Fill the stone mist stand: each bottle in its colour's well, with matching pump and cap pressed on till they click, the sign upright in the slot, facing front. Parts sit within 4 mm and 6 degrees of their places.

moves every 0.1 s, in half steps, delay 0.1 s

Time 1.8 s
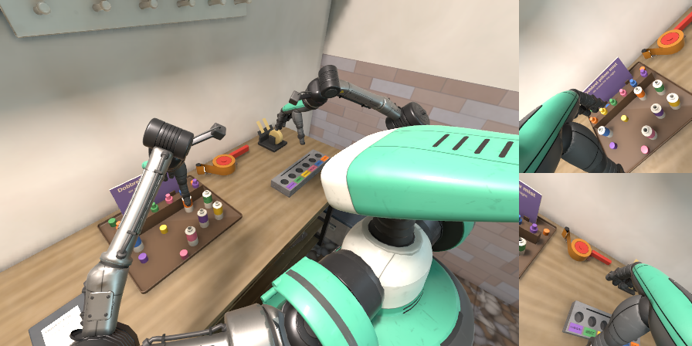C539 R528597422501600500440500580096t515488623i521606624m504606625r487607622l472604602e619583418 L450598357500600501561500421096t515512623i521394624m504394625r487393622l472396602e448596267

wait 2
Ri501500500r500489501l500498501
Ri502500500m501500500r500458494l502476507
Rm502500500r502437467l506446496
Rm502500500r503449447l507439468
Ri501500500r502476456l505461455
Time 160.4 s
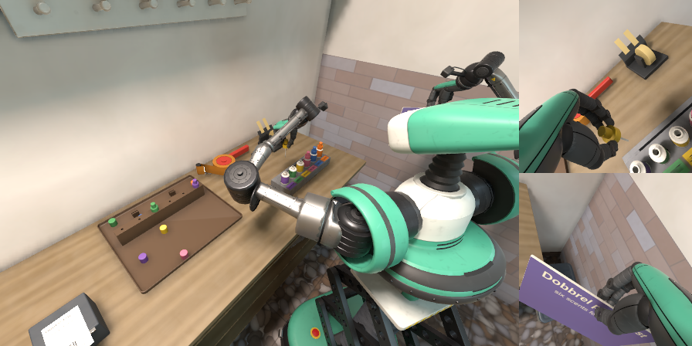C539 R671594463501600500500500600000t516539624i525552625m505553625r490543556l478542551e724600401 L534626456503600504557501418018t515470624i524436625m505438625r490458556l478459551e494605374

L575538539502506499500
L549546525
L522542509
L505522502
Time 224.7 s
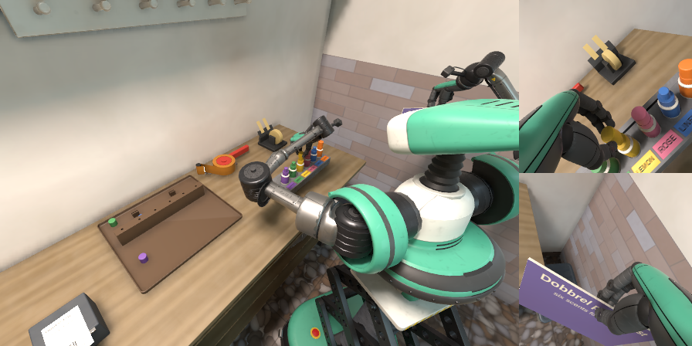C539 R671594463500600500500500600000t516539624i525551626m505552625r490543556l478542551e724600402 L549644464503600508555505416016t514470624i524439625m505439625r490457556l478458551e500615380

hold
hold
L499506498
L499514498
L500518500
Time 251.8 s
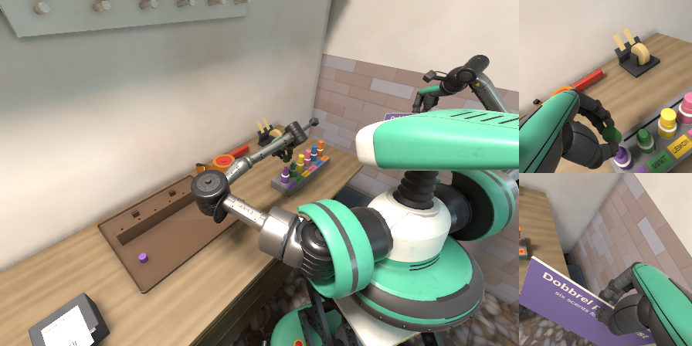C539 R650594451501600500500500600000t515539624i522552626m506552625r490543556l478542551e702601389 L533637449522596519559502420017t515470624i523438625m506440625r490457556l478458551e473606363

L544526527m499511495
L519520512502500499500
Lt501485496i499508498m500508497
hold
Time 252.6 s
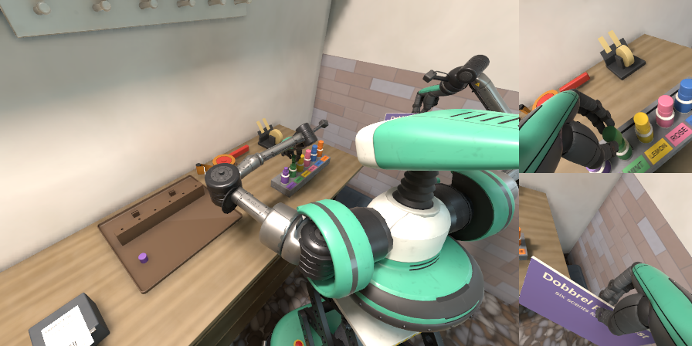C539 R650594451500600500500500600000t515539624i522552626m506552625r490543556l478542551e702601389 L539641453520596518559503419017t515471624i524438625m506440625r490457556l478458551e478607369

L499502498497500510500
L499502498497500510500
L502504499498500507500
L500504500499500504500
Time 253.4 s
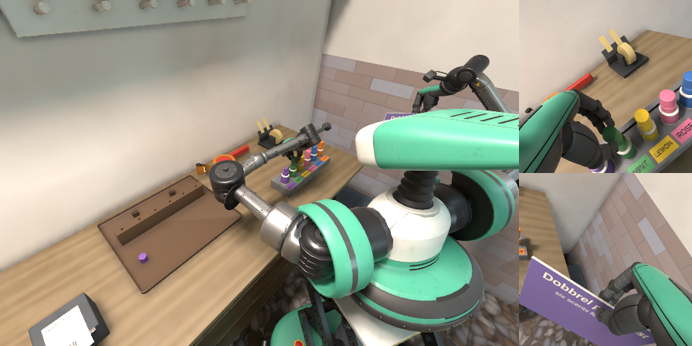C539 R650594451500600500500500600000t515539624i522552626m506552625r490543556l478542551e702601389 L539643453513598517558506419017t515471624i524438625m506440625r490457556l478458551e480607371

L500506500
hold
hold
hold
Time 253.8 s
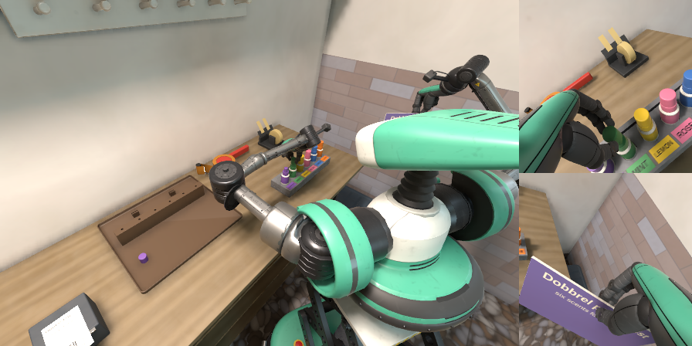C539 R650594451500600500500500600000t515539624i522552626m506552625r490543556l478542551e702601389 L539644453513598517558506419017t515471624i524438625m506440625r490457556l478458551e480607371

L499506498
L499514498
L500518500
L502518499
L502518499
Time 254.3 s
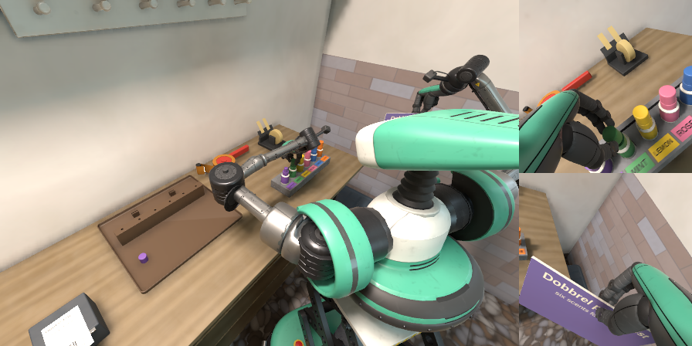C539 R650594451500600500500500600000t515539624i522552626m506552625r490543556l478542551e702601389 L539647453513598516558506419017t515471624i524438625m506440625r490457556l478458551e480609370

L501518497t501483495i499509497
L499518498t501481494i498510497m499509496
Lt501479493i498511496m499510495
Lt501478493i498512496
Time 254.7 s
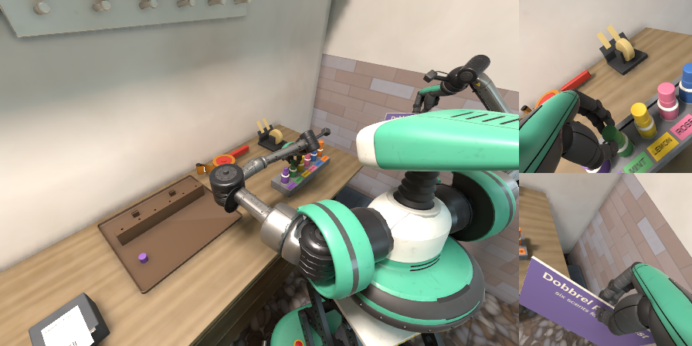C539 R650594450500600500500500600000t515539624i522552626m506552625r490543556l478542551e702601389 L539648452513598518558507419016t516470624i524438625m506440625r490457556l478458551e480609370

hold
Rt502520492i499489495 L500512500t501484495i498509497m500508497
L499506498t500495499i499503499m500503499
L500502500t500501500i500499500m500499500
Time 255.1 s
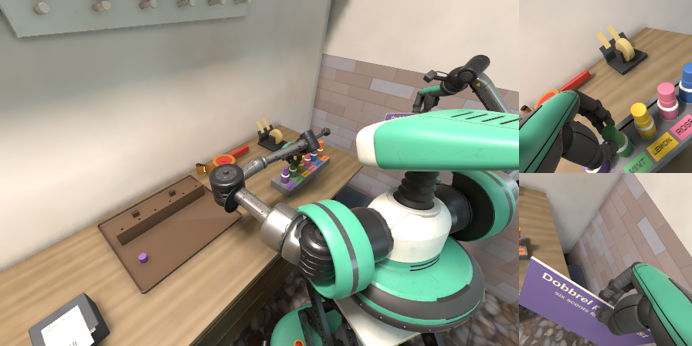C539 R650594450500600500500500600000t515539624i524551625m506553625r490543556l478542551e702601389 L539648452513598517558506419018t515471624i524437625m506440625r490457556l478458551e480609370

L500500500t500501500i500499500
Lt500502500i500498500m500498500
Lt500502500i500498500m500498500
Lm500498500
L497496499t500502500i500498500m500498500
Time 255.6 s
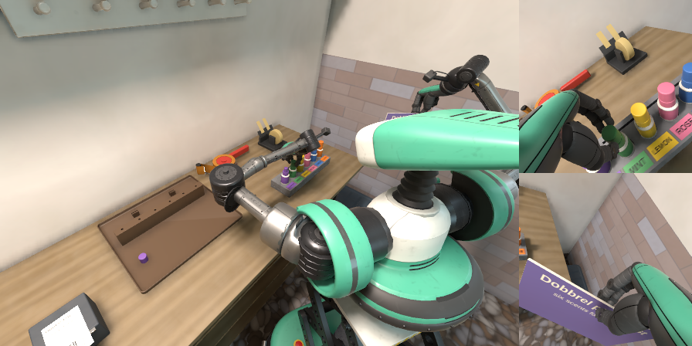C539 R650594451500600500500500600000t515539624i524551625m506553625r490543556l478542551e702601389 L539648452513598517558506419023t515474624i524434625m506437625r490457556l478458551e480609371

L492478494t500507500i500493500m500490500r500502503l501501503e494484494
L480460486i500492500m500490500r500503504l500501503e486476484
L454460466498494501500r500501505l501502506e470480464
L427470445498488501500m501497500r500501503l500501503e453488440
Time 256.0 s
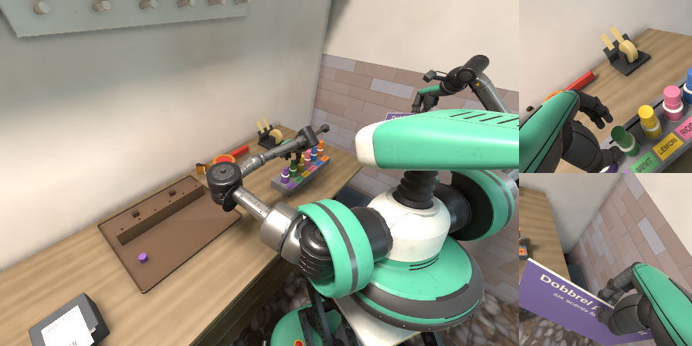C539 R650594451500600500500500600000t515539624i524551625m506553625r490543556l478542551e702600389 L532641447512598516561506421038t515480624i524426625m506427625r490459561l478460555e476606366

L415484433498484501500e449496427
L412490432496480501500r500500502l500500502e451498422
L412492432494478500500r500500502e460498423
L413494433496478499500r500500502e465500419
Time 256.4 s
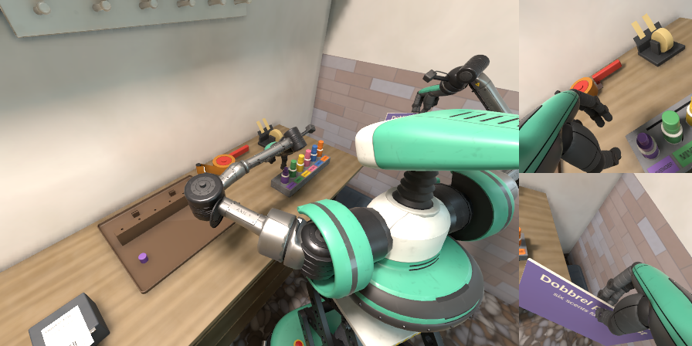C539 R650594451500600500500500600000t515539624i524551625m506553625r490543556l478542551e702601389 L515639435510598516570505429039t515480624i524426625m507427625r490459563l478461557e466605350

L412496432496480501500r500500502l501500502e469500413
L412498432496480501500r500500502e474500409
Rt503521491m500491495 L412498432494480502500r500500502
L412500432494478502500
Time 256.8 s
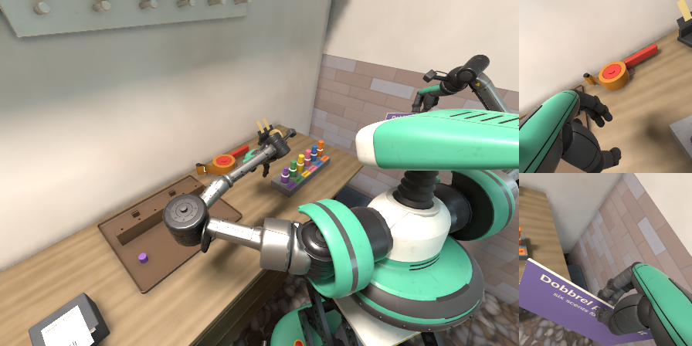C539 R650594451500600500500500600000t515539624i524551625m506553625r490543556l478542551e702600389 L494639419507599515581503442039t515481624i524426625m507427625r490460565l479461559e460605331

L413502433494478502500
L413502433496480501500
L413502433496480501500
L413502433496480501500
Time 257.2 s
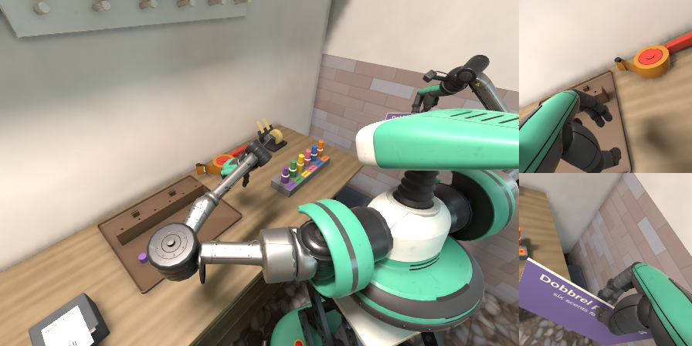C539 R650594451500600500500500600000t515539624i524551625m507553625r490543556l478542551e702600389 L475639404504599514589503455039t515481624i524426625m507427625r490460566l479461559e460606311

L415502433496478501500
L415504433496478501500
L413506433496480501500
L411506434496480501500e522506437
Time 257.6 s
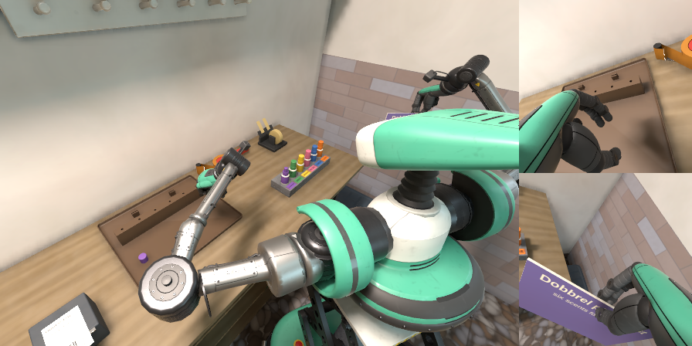C539 R650594451500600500500500600000t515539624i524551625m507553625r490543556l478542551e702600389 L459640392502599512594502467039t515481624i524426625m507427625r490460566l479461559e464606294

L413508433496478501500
L413510433496478501500
L413512433494478502500
L413514433496478501500
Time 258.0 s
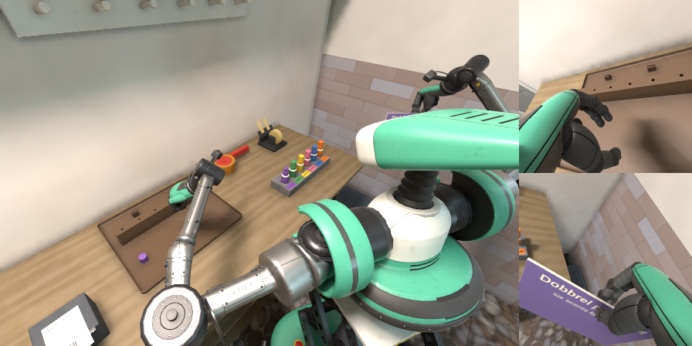C539 R650594451500600500500500600000t515539624i524551625m507553625r490543556l478542551e702600389 L440642377500600509598502482039t515481624i524426625m507427625r490460566l479461559e469607283

Rt504521492m498490495 L415518435496478501500
L415522435496478501500e515502478
L416528437496480501500e512506485
L418536438496480501500
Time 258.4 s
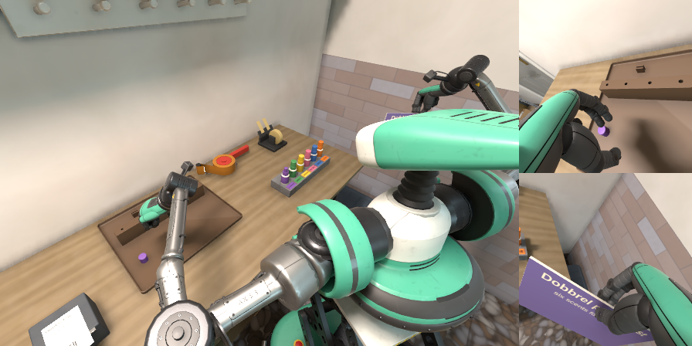C539 R650594451500600500500500600000t516539624i524552625m505553625r490543556l478542551e702601389 L421647363499600507600501498039t515481624i524426625m507427625r490460566l479461559e472607278

L427552443497486503500
L438564452499492503500
L461568469
L484560485
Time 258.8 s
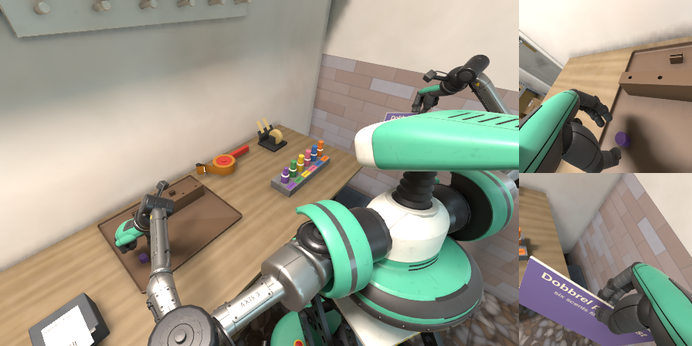C539 R650594450500600500500500600000t516539624i524552625m505553625r490543556l478542551e702601390 L408660353498600505600502505039t515481624i524426625m507427625r490460566l479461559e474607276

L497538497
hold
hold
hold
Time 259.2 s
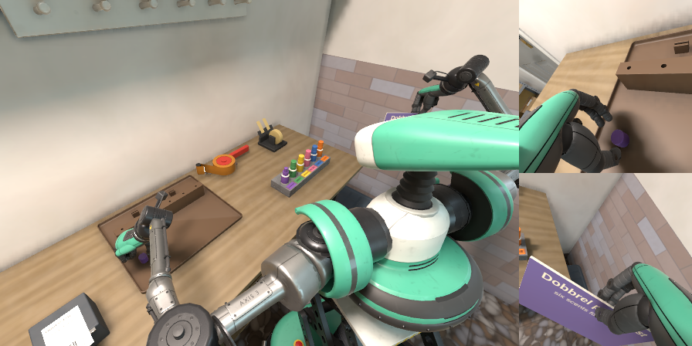C539 R650594451500600500500500600000t516539624i524552625m505553625r490543556l478542551e702601390 L408665353497600505600502505039t515481624i524426625m507427625r490460566l479461559e474606276

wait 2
L500508500t500499500i500501500
L500516500t500493499i499504499m500503499
L499518503t500498500i500502500m500502500
L499520503t500497500i500502500
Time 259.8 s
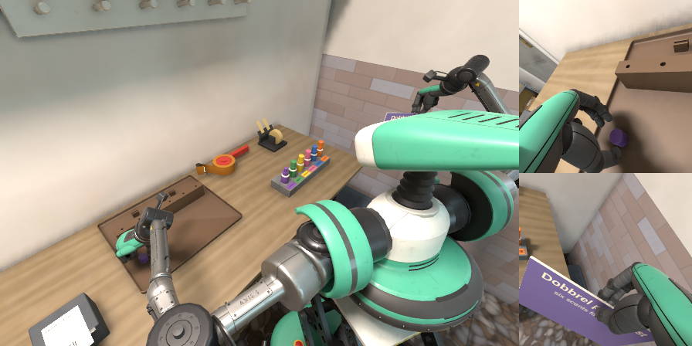C539 R650594451500600500500500600000t516539624i524552625m505553625r490543556l478542551e702601390 L408667353497600505600502505034t515477624i524428625m507428625r490460566l479461559e473606276

L500522500t500492499i500504500m500504500r500500498l500500499
L500524500t500497500i500504500m500504500r500500501l500500501
L500516500t500497500i500504500m500504500r500500501
Lt500499501i500504501m500504501l500500501
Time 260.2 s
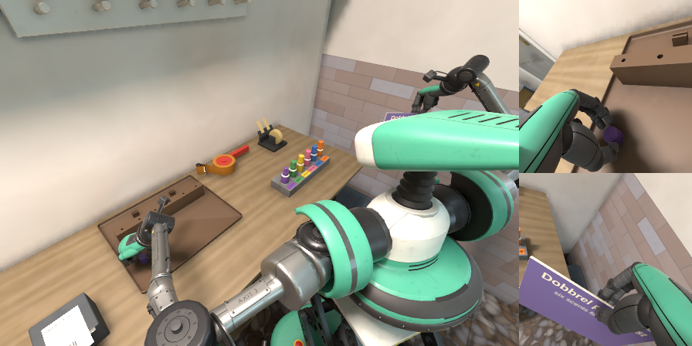C539 R650594451500600500500500600000t516539624i524552625m505553625r490543556l478542551e702601390 L407672353497600505600502505026t515472624i524432625m507432625r490460565l479461559e473606277

Li500504500m500504500
Lt500497500i500505500m500505500
Lt500496500i500507500m500505500
Lt499500500i500501500m500505500
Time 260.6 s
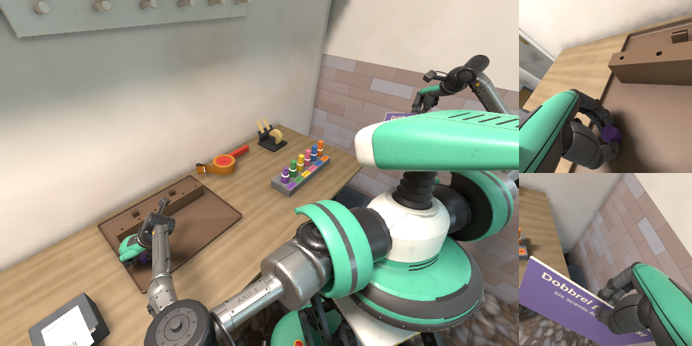C539 R650594451500600500500500600000t516539624i524552625m505553625r490543556l478542551e702601390 L407672353497600505600502505021t515472625i524436626m507437625r490460566l479461560e473606277

L500500500t500496499i499503499m500502499
Lt501486496i499506497m499504497r500500498l500500498
Rt503521491i496488495 L500496500t502481494i499508497m499506497r500500497l501500497
L503472501e501508497
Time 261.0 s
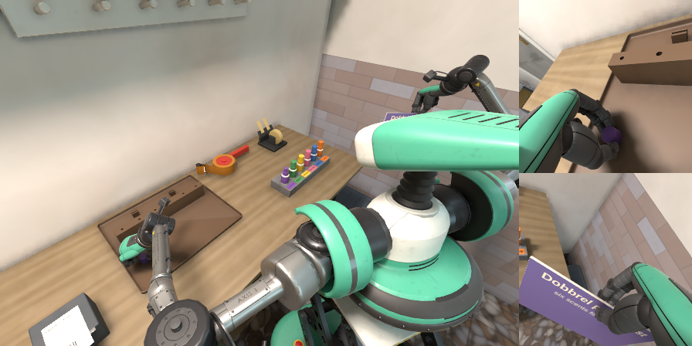C539 R650594451500600500500500600000t515539624i524552625m505553625r490543556l478542551e702601390 L407672353497600505600502505018t515471624i524437625m506439625r490460565l478461559e473606277

L506446504t502484495i498510497r500500497l501499497
L520422514500502500500i498511497m500506498r500500497
L537416525500506500500l500500498
L555420542500516500500t502483495i498512496m500507497r500500497l500500498
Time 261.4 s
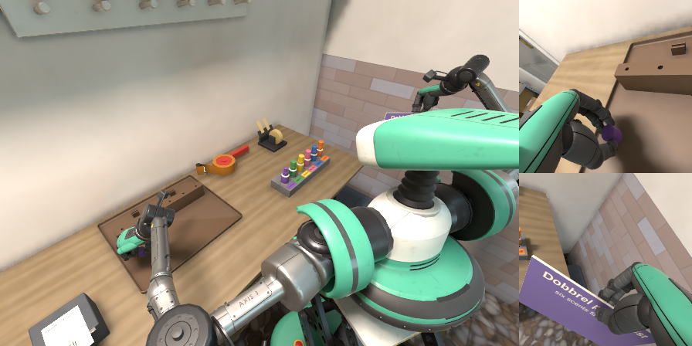C539 R650594450501600500500500600000t515539624i523552626m505553625r490543556l478542551e702600389 L410660355497600505600503504016t515469624i524437626m506439625r490460561l479460555e474607276

L570436554499522498500t503481494i497513496m500508497l500500498
L580452558499526498500t503479493i497514495m500509496r500499497l500499498e491506512
L583462562500528500500l500499498
L587470565500528500500m500508496r500499498l500499498
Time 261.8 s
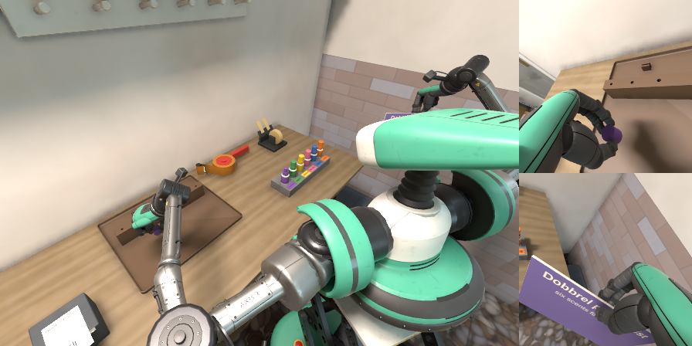C539 R650594451500600500500500600000t515539624i523552626m505553625r490543556l478542551e702600389 L426647367498600506599503488016t515469624i524437626m506440625r490459558l479459553e472607278

L587474565499526498500
L589480566499526498500
L589482566499526498500r499499499
L589486566501528497500
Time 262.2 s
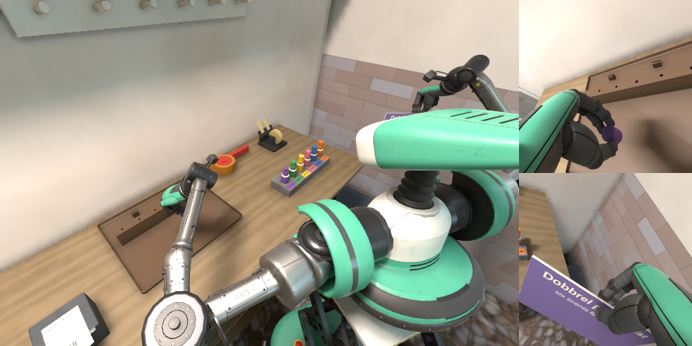C539 R650594451500600500500500600000t515539624i523552626m505553625r490543556l478542551e702600389 L445642380499600505595503469016t515470624i524437625m506440625r490459557l478459551e467607286

L589488566501528497500
L589490566500526500500
L589490566500526500500
L589490566501526497500
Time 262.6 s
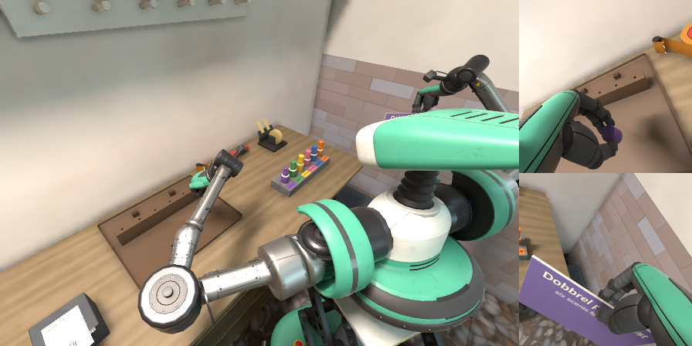C539 R650594451501600500500500600000t515539624i523552626m505553625r490543556l478542551e702600389 L464639395500600505587502450016t515470624i524437625m506440625r490458556l478459551e462606300

L589492566501526497500
L589494566500526500500
L589494566500526500500e492494590
L589496566502526499500e500488589
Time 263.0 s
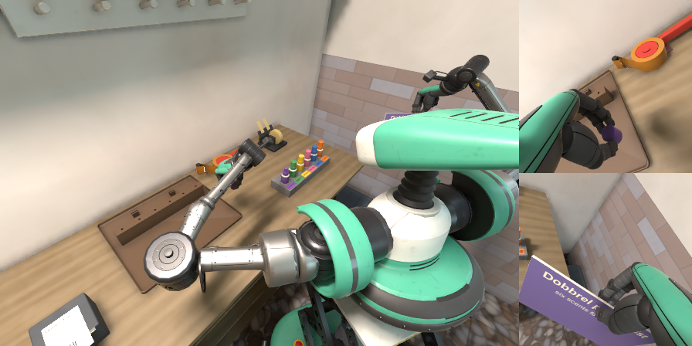C539 R650594451501600500500500600000t515539624i523552626m505553625r490543556l478542551e702601389 L483637409502600505576502435016t515470624i524437625m506440625r490458556l478459551e459606319

L589494566502526499500
L589496566499526498500
Rt502520492 L589498566499526498500
L589498566502526499500
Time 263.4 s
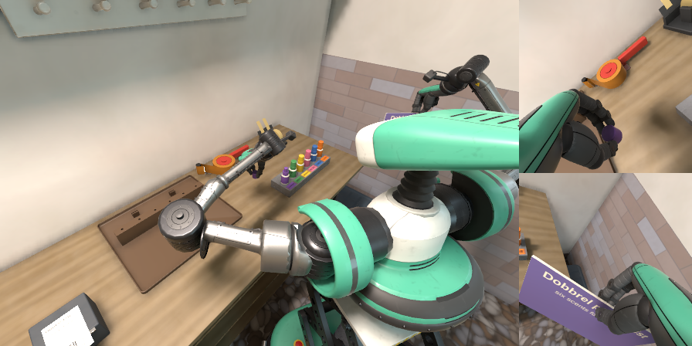C539 R650594451501600500500500600000t515539624i523552626m505553625r490543556l478542551e702601389 L502637423503600504562501421016t515470624i524437625m506440625r490458556l478459551e462605339

L589500566502526499500e530492583
L589502564502522499500
L585506561502516499500
L565520547
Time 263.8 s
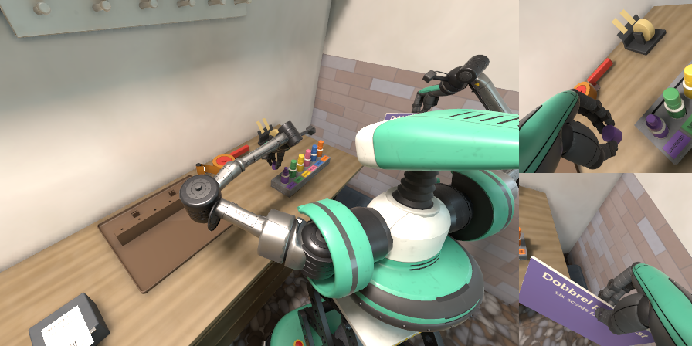C539 R650594451501600500500500600000t515539624i523552626m505553625r490543556l478542551e702601389 L522637437503600504547502412016t515470624i524437625m506440625r490458556l478459551e470604358

L542528530502504499500
L519520512
L503506503
hold
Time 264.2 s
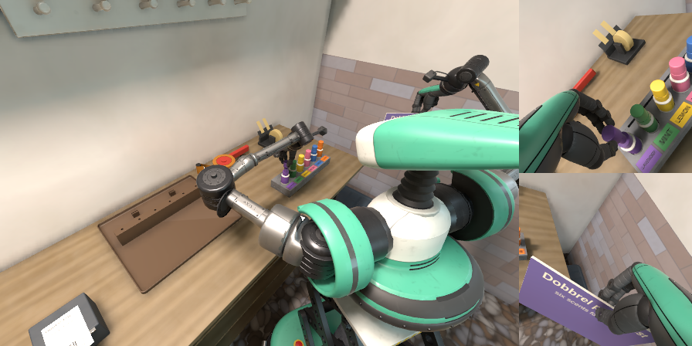C539 R650594451500600500500500600000t515539624i523552626m505553625r490543556l478542551e702601389 L530641443504600504545502411016t515470624i524437625m506440625r490458556l478459551e474605363

hold
L502500499503500501500
L504502499504498505500
L504502499505498507500
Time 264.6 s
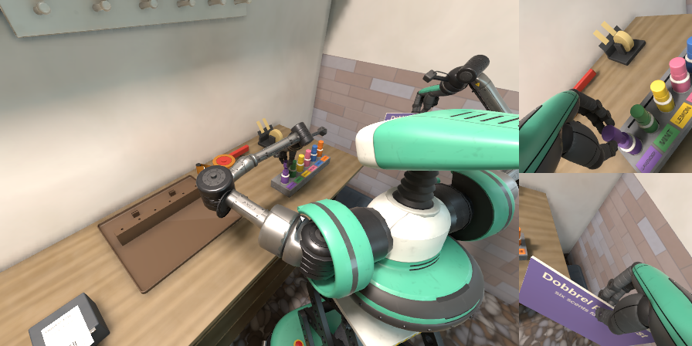C539 R650594451500600500500500600000t515539624i523552626m505553625r490543556l478542551e702601389 L530641443503600505545503411016t515470624i524437625m506440625r490458556l478459551e474605363

L504502499503500508500
L501502497502500506500
L501502497502500506500
L500502500
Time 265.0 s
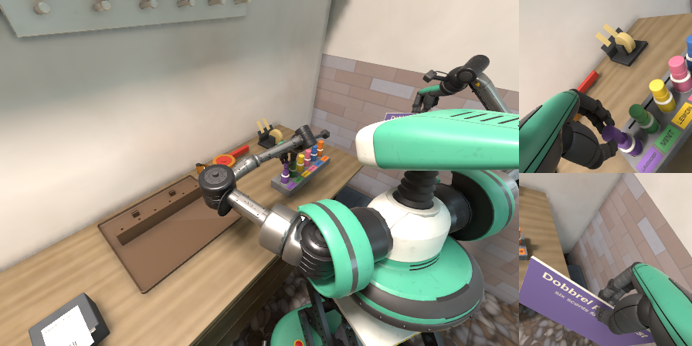C539 R650594451500600500500500600000t515539624i523552626m505553625r490543556l478542551e702601389 L530642442498600507545507411016t515470624i524437625m506440625r490458556l478459551e474605364

L498504501
L496504501
L498504501
L498504501
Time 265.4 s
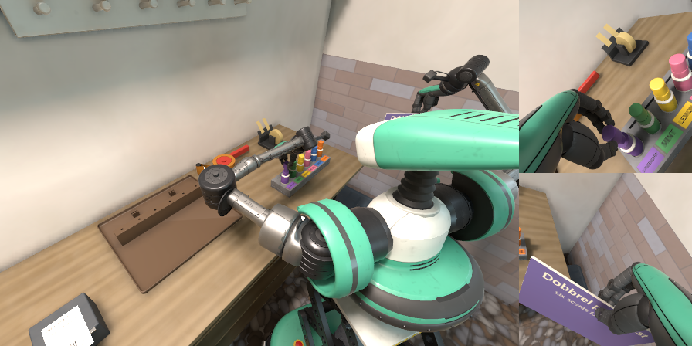C539 R650594451500600500500500600000t515539624i523552626m505553625r490543556l478542551e702601389 L530643443497600508545508411016t515470624i524437625m506440625r490458556l478459551e474606364

L500506500
hold
hold
hold
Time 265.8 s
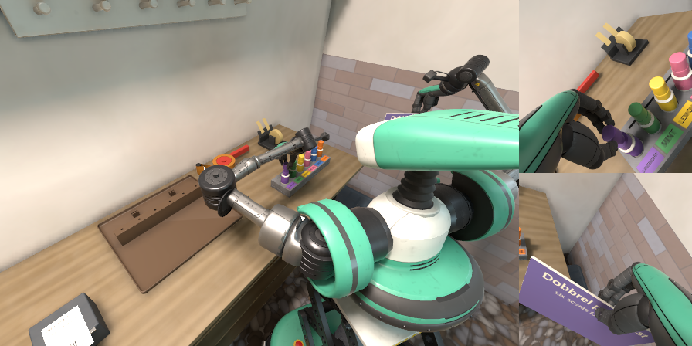C539 R650594451500600500500500600000t515539624i523552626m505553625r490543556l478542551e702601389 L530644443497600508545508411016t515470624i524437625m506440625r490458556l478459551e474606364

L499506498e499496498
L501514497e497500497
L501518497e500504500
L500520500
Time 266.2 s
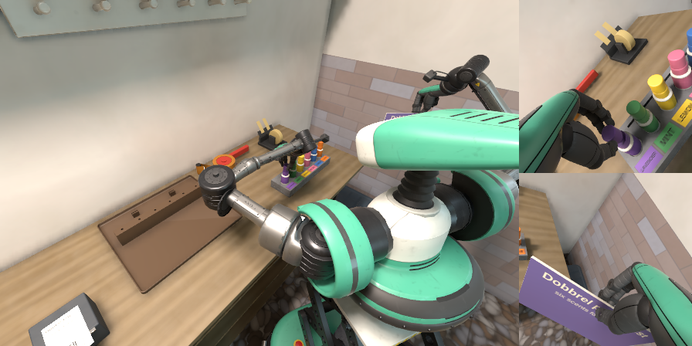C539 R650594451500600500500500600000t515539624i523552626m505553625r490543556l478542551e702601389 L530646442497600508545508411016t515470624i524437625m506440625r490458556l478459551e474606364

L500516500
L502516499
L501514497t504478492i497514495m500507497r500499499
hold
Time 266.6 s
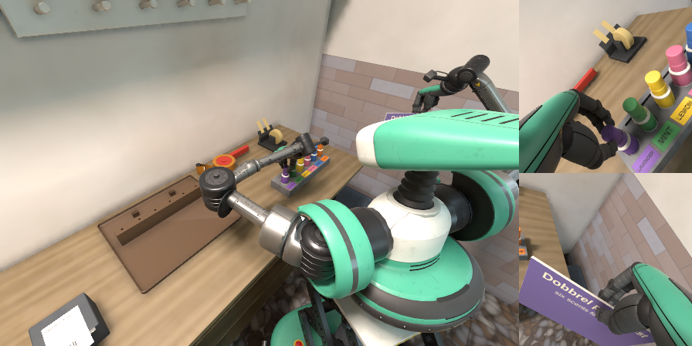C539 R650594450500600500500500600000t515539624i523552626m505553625r490543556l478542551e702601389 L530648442497600508545509411016t515469624i524437625m506440624r490458556l478459551e474607364

hold
hold
L500506500t502489497i499508498m500504499
L500500500t500501500i500501500m500501500
Li500499500m500499500
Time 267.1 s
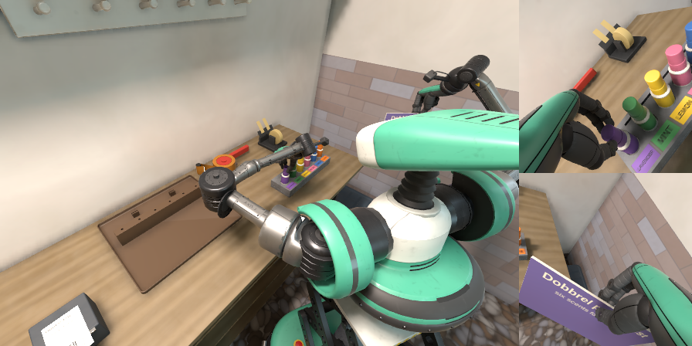C539 R650594450500600500500500600000t515539624i523552626m505553625r490543556l478542551e702601389 L530648442497600508545508411017t515469624i524437626m506439625r490457556l478459551e474607364

Lt500501500i500498500m500498500
Lt500501500i500498500m500497500
Lt500502500i500498500
L500496500
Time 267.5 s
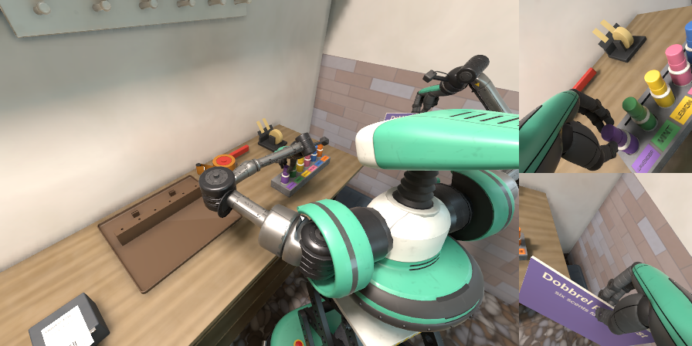C539 R650594451500600500500500600000t515539624i523552626m505553625r490543556l478542551e702601389 L530648442497600508545508411022t515472624i524434626m506437625r490457556l478459551e474607364

L500474500t500501500m500498500r500501501l500500501
L497448499m500497500r500502504
L494424496l501502505
L491408493500502500500r500501507l500501503e497462492
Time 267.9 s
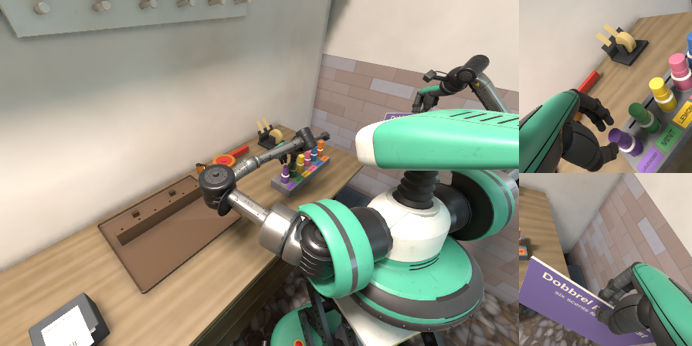C539 R650594451500600500500500600000t515539624i523552626m505553625r490543556l478542551e702601389 L530639442497600508545508411025t515473624i524433626m506434625r490459559l478459553e474604364

L484402485l501503504e495456485
L474404475497502499500r500500504l501502503e489460476
L461414463497504499500r500500502l501501503e480472462
L451424452497504499500r500500502e474478450
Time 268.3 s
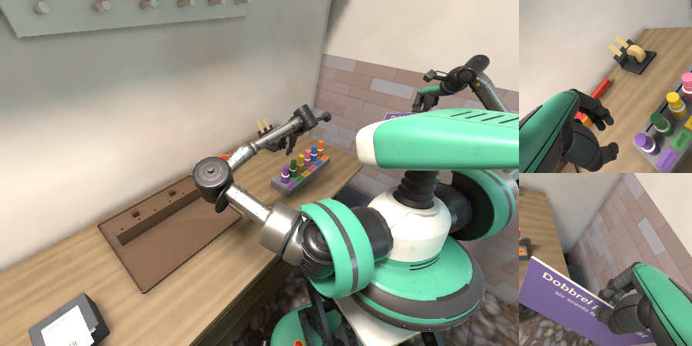C539 R650594451500600500500500600000t515539624i523552626m505553625r490543556l478542551e702601389 L523617436498600507543507410025t515473624i524433626m506433625r490460565l479462558e472596358

L442436444496504499500
L435450438496504499500l500499501
L432462433496506499500
L430468429496506499500
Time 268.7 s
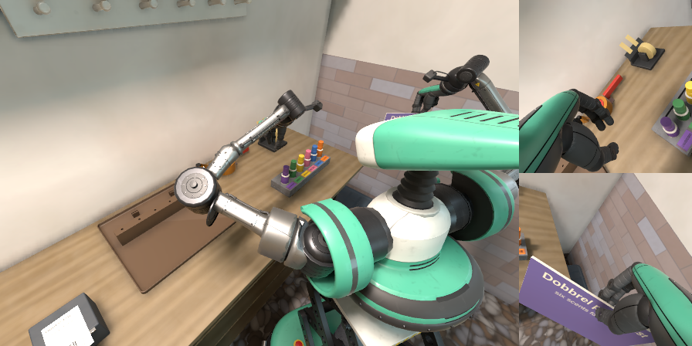C539 R650594451500600500500500600000t515539624i523552626m505553625r490543556l478542551e702601389 L511608424499600505540505408025t515473624i524433626m506433625r490460566l479461559e465595344

L428476430496504499500
L428482428496504499500
L428486428496504499500
L428490428496504499500
